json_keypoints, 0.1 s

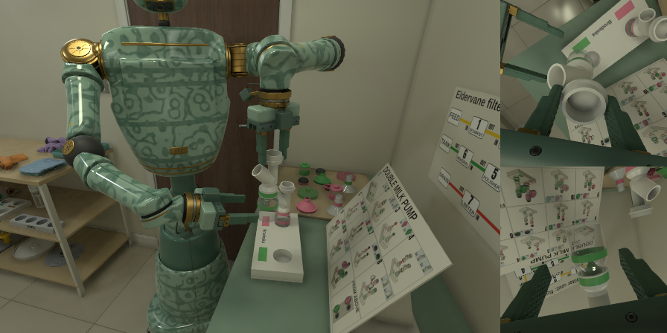R 464 148 1022, -9 97 -22, -100 -9 1, 80. L 456 214 1147, -2 2 -100, -28 96 3, 49. Base. Camera 976 12 1366, -88 25 -40, 27 96 0
{"right": {"points": [475.0, 31.2, 1048.7, 514.1, 152.2, 1021.5, 414.5, 143.1, 1022.1]}, "left": {"points": [458.9, 212.0, 1267.2, 446.1, 247.5, 1148.1, 465.9, 181.1, 1146.3]}, "base": [0.0, 0.0, 0.000]}

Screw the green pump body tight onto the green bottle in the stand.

{"right": {"points": [474.8, 31.4, 1048.7, 513.9, 152.4, 1021.5, 414.3, 143.4, 1022.1]}, "left": {"points": [455.9, 206.7, 1267.7, 439.4, 233.6, 1148.2, 468.5, 182.3, 1147.2]}, "base": [0.0, -0.1, 0.000]}
